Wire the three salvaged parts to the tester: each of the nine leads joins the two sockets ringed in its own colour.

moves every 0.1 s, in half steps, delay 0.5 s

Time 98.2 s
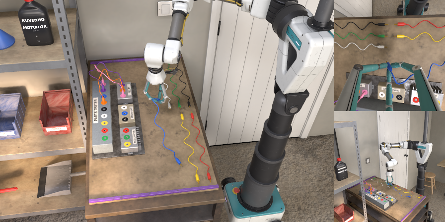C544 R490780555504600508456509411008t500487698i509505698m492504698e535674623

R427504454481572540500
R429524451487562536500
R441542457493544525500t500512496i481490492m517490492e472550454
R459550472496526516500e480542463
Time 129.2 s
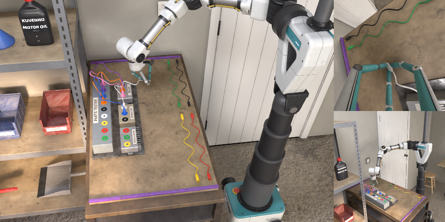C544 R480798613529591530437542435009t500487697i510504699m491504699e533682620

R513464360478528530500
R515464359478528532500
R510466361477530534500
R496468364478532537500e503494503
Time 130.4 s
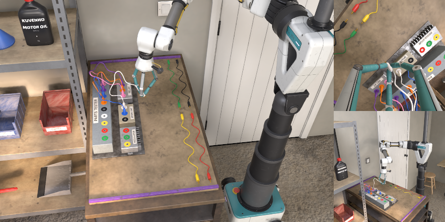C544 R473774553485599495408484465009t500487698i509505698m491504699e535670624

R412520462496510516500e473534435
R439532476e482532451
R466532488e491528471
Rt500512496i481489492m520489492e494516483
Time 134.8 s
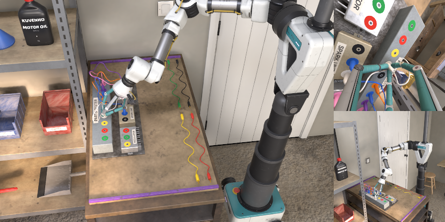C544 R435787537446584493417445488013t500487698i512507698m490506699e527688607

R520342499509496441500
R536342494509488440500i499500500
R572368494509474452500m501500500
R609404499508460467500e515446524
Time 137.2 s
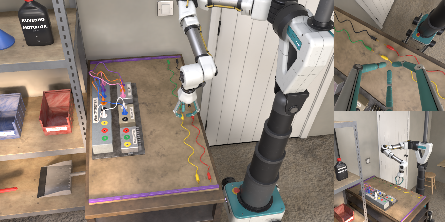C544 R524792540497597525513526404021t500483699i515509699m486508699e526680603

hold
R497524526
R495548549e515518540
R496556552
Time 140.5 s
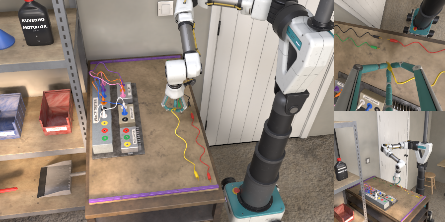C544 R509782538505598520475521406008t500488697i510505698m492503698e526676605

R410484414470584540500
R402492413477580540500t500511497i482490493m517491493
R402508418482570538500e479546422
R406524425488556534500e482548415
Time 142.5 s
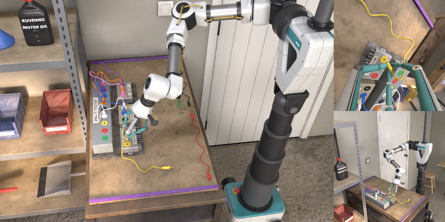C544 R462785500458591496410458486008t500488698i510505699m492503698e523692586

R503504497
hold
hold
R503506499t500518493i473485487m526486487e499498497
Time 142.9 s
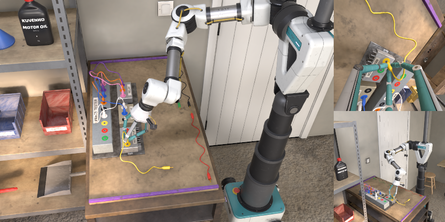C544 R462789500460591498410460485008t500488698i510505699m492503698e523694584

R503510499t500520492i471484485m528485486
R503516499i471483485
R504518501m528485486
R504522501
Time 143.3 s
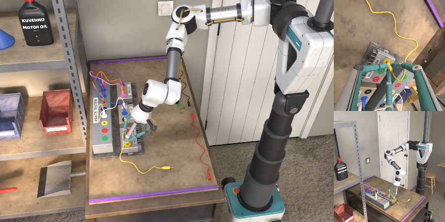C544 R462790500460591498410460485008t500488697i509505699m492503698e523695583

R504520501
R506522502
R506526502
R506528502
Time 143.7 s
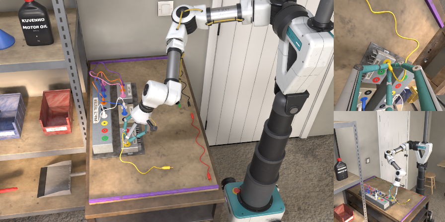C544 R463791500459591498410460485007t500490697i509506698m492504698e523695583

R506530502
hold
hold
R503520503
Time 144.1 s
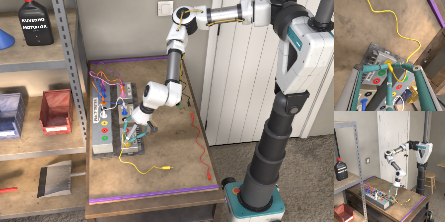C544 R463792500459591498410459485007t500491696i509507698m492505698e523696583

hold
hold
R504506501
R503494499t500512496i478485490m522487490
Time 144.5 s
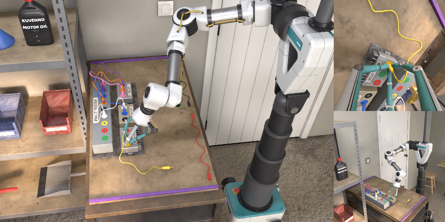C544 R463794500459591498410459485007t500492696i508508698m492505698e523697583

R503492499t500504498i492495497m508495497
R503492499t500500499i500501500m500501500
Rt500500499i501501500m499501500
Rt500499500i501501500m499501500
Rt500498500i501501499m499501499
Rt500493501i506503500m494504500
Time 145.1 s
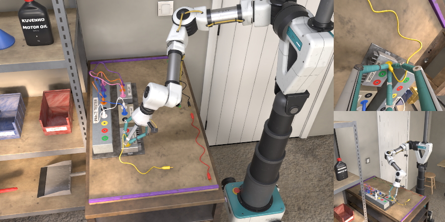C544 R463793500459591498410460485008t500491696i509508699m491505698e523696583

Rt500489502i507503500m492505500
Rt500491503i507502501m493504501
Rm496502501
Ri502499501
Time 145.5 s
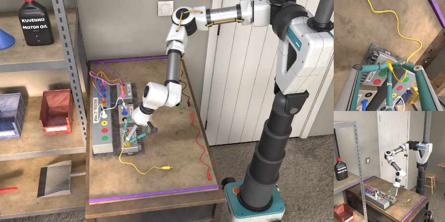C544 R463793500460591498410460485012t500489696i511509699m490506699e523696583

R503492499t500499501i501499500
R504484499
R509460499t500499501e497476509
R520436499e495458515
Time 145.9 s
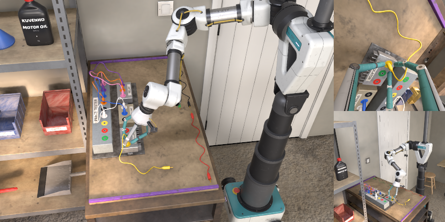C544 R463793500460591498410460485031t500479699i518512699m481511699e523696583

R540410495500502494500
R566402488501506485500
R592426470502512467500
R608464448503516450500t500504500i498499500m502498500
R600504417502520435500t500506500i496498500m504497500
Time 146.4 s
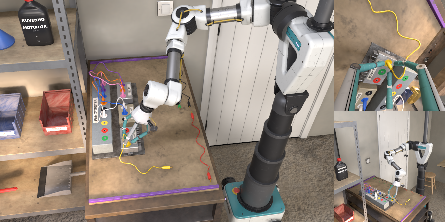C544 R464789501460591498410460485032t500477700i519511699m481511700e522692584

R579532395500522430500
R557556389497520433500t500507498i492495498m508495498e510550357
R542574402496518441500t500501500i499499500m501500500
R530578436496514458500t500499500
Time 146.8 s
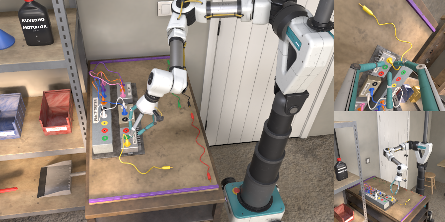C544 R475775498470595499405470489032t500477700i519511699m481511700e521685583

R520572469497510473500
R510546491
R504522499498502495500
hold
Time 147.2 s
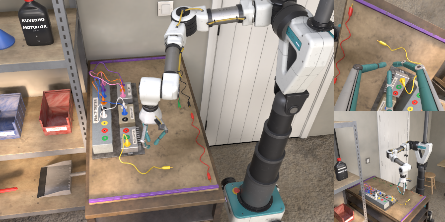C544 R491782482510600501400510501016t500486699i513507699m488507699e522692560

hold
hold
R527522495501482503500
R550544493501466503500
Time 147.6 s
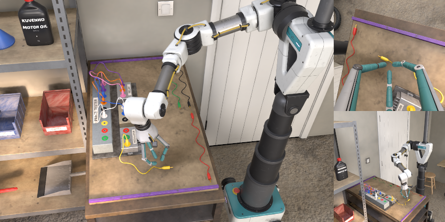C544 R495793475526597499404526506021t500483699i515508699m486509699e525699552

R551554493502468501500
R533544497
R515528499
R507520498501498498500
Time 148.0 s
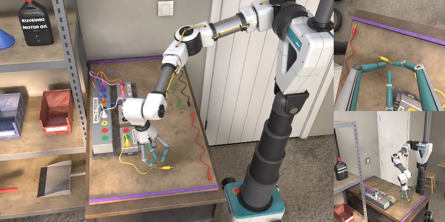C544 R495793476526597498404526505021t500483699i515508699m486509699e526700552

R504512499501500485500
R504516499504500472500
R506516500503500467500t500499501
R511514500
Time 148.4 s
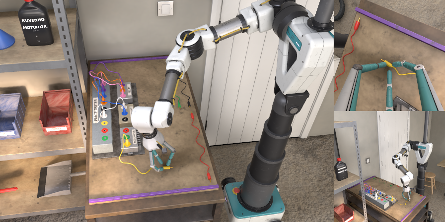C544 R502801475526597503404526491021t500483699i515508699m486509699e527705550

R513510500t500502501i496498500m504497500
R514506503501500498500t500499500
R514506503
Ri500501500m504498500
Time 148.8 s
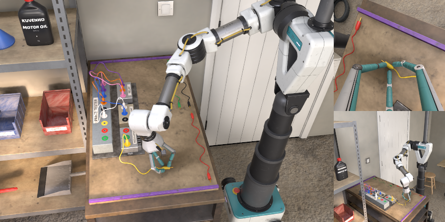C544 R502803475535594504407535490020t500484698i515508699m486509699e531707540

Rt500502500i499500500m502500500
Rt500508498i492497498m507497498
Rt500513496i486493495m513494495
Rt500514495i483491493m516492493
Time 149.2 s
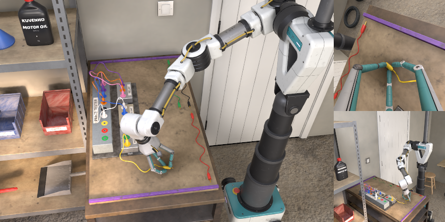C544 R504803475542591504410542490016t500483699i512506699m489506699e532707538

hold
hold
Rt500511497
hold
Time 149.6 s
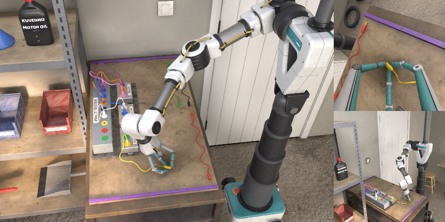C544 R505803475542591504410542490014t500483699i511505699m490505699e532708538

hold
R504496501
R504484501t500513496i483490493m517491492e492488505
R504460501501500503500i482490492m518490492e483474524
R501434504500500506500e472460543
R492408527500500513500t500509498i481491492m519491492e459446583
R483396558497500520500e452436621
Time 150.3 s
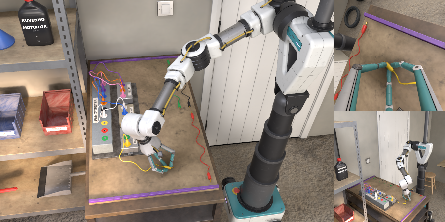C544 R505803475542591504410542490012t500485698i510505698m491505699e532708539

R472406594497500526500t500507498i480492492e457432653
R463424619497498533500
R460442634495498537500t500508497i480493492m519492492
R457452635496498541500
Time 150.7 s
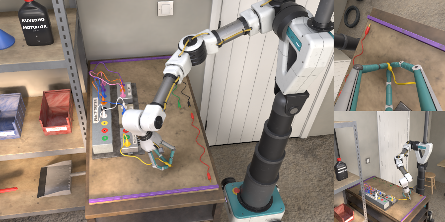C544 R504795477539592505408539490008t500489697i510504698m491503698e527702546

R450458631495498543500
R440462619495498543500i480493492m520493492
R418468596494498545500e524478604
R397472571496498545500t500511496i482491492m519491492e520484573
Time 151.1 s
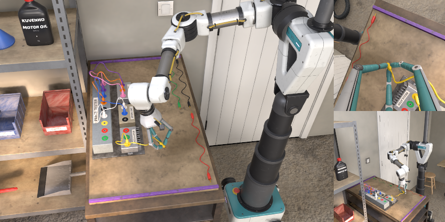C544 R496781495521598503403521489008t500488697i509504698m491503698e521691574

R382478544496498545500e513494541
R373486526496498541500e509504522
R368488518496498539500e501510503
R366492517496498535500e498514493
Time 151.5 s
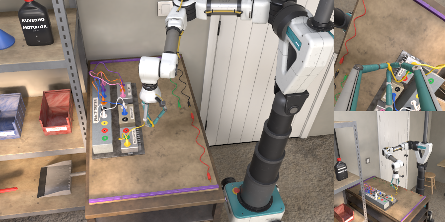C544 R484775516495600499401495488008t500489697i509504698m491504698e525685599

R376500514495498530500e498518489
R390510511496498524500
R419528507
R446534502499500508500
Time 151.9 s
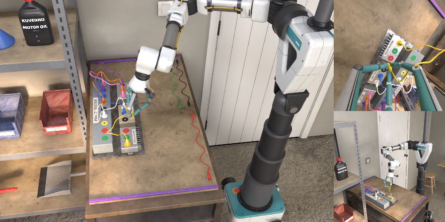C544 R461772523471595496405470487008t500489697i510504698m491504698e526685604

R475528499
hold
hold
hold
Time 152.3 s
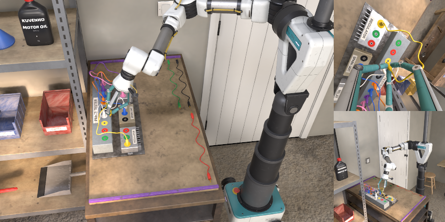C544 R440773525457590494411457487008t500489697i510504698m491504698e525688601

hold
hold
R503498497
R503500499
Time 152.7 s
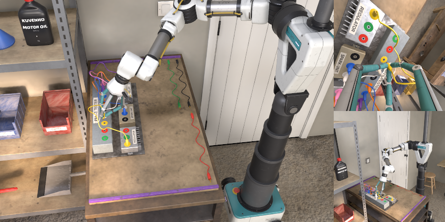C544 R436777525456590494411456487008t500489697i510504698m491504698e525691599

R499510497501500492500
R496520499501500485500
R496524499
R501522498
R503518499501500498500
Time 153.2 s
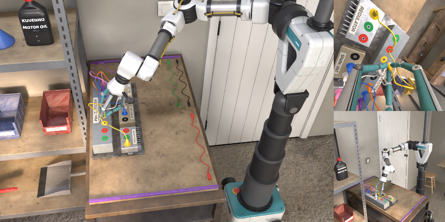C544 R436777525456590494411456487008t500489697i510504698m491504698e525691599

R503514499
hold
hold
hold
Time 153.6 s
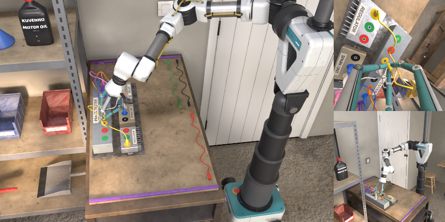C544 R435781525462592494409461487008t500489697i510504698m491504698e524692595

R503506499t500513496i478489490m522489490
R504512499t500518493i472485486m528485486
R504516499i471485486m529485486
R504520499t500518493
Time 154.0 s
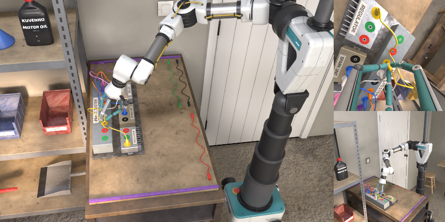C544 R435784525462592494408462487008t500489697i510504698m491504698e524693594

R504522501
R504522501e499506496
R508522503
R508526503
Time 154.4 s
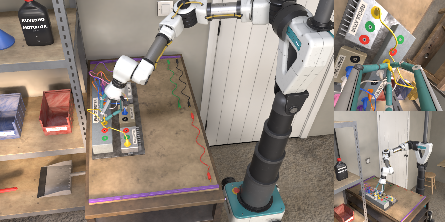C544 R436784525462592494409462487007t500490696i509504698m491504698e524694594

R508530503
R508532503
hold
hold
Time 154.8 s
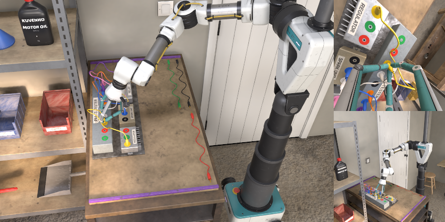C544 R436786525462592494409461487007t500491696i509505698m492505698e524694594

hold
hold
R504506501
R503494499t500514495
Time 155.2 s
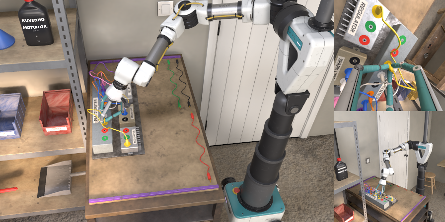C544 R436786525461592494409460487006t500493695i509507698m492507698e525695594

R503492499t500508498i480487491m520487491
Rt500495502i497498498m503498498
R504494499t500487504i508505501m491505501
Rt500486503i510506501m489507501
Rt500489502i510507501m488507501
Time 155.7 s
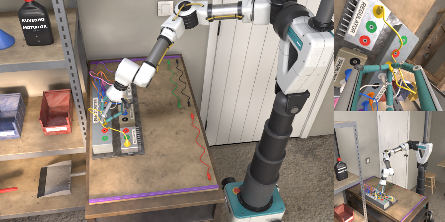C544 R436787526461592494409461487006t500493695i510506698m492506698e525695594

Ri505503500m495503500
Ri501501500
Ri499499500
R503492497
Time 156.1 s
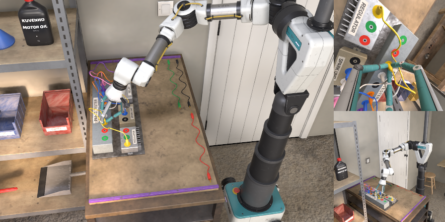C544 R436787526462592494408462487018t500483699i513507699m488507699e525694594

R503482497
R507458498501500498500
R511430500500500494500t500501500
R515394499501500485500e491438501
R517366500503500475500e487422484
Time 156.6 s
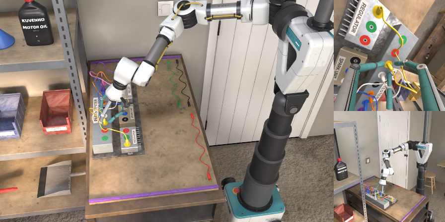C544 R436786526462592494408462487033t500477699i520511699m480512699e525694595

R523348502505502470500t500501500e487414476
R532350505505506468500e492418476
R561372520504518472500e503432510
R589402541502534477500e516444550
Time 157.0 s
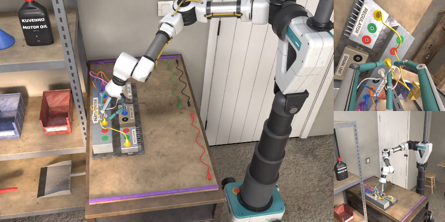C544 R437777526465594494407465487033t500477700i520511699m480512699e524689596

R613450563501548481500
R626492576500556483500
R626528582498562482500
R621546582496568482500e546516602
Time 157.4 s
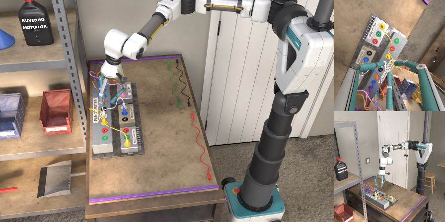C544 R443753527482598497402481490033t500478700i520511699m480512699e523674594

R617558583493572478500
R614564584490576479500
R613568586488576481500
R613570588487576483500
